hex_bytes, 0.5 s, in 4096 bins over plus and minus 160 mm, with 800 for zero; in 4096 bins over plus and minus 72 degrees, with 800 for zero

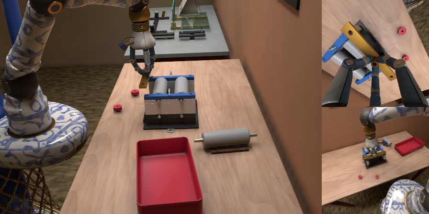R -83 455 1216, 2 100 -2, -29 2 96, 10, tips 0 -15 146, 11 7 146, -10 6 146. Base. Camera 627, -3 44 90, 100 6 0

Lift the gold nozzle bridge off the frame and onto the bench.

9E892AB9A80E7F57F3FFF800800800800800800800800800800800800
